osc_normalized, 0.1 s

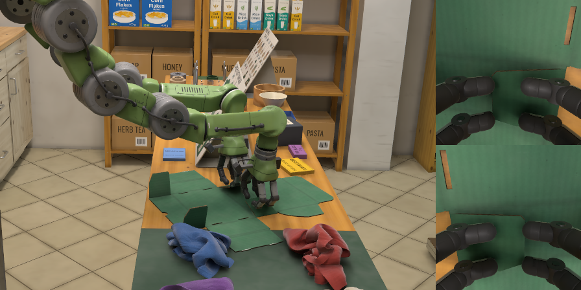R 615 -144 860, 0 19 -98, 1 98 19, 21, tips 18 -17 130, 18 20 132, -18 20 132, -18 -18 131. L 617 -21 863, 0 -19 -98, 1 98 -19, 21, tips 18 17 131, 18 -20 132, -18 -20 131, -18 18 131. Base. Camera -272 -1541 1592, 45 83 -33, 88 -47 3

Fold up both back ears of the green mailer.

[-0.008, -0.047, 0.123, -0.009, -0.003, 0.001, 0.74, 0.000, 0.000, 0.000, 0.000, -0.010, -0.004, 0.000, 0.000, 0.000, 0.000, 0.010, -0.002, -0.010, 0.047, 0.123, 0.000, 0.000, 0.000, 0.71, 0.000, 0.000, 0.000, 0.000, 0.000, 0.000, 0.000, 0.000, 0.000, 0.000, 0.000, 0.000, 0.000, 0.000, 0.000]
